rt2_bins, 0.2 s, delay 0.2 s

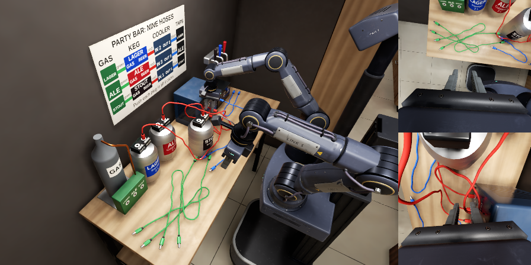R 587 -142 956, 0 0 -100, 98 18 1, 26. L 276 329 1163, 26 1 -97, 4 -100 0, 31. Base. Camera 106 814 1759, 36 -64 -68, -86 -50 1

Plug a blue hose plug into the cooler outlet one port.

0 128 128 121 128 128 128 195 128 128 128 128 128 128 183 128 128 128
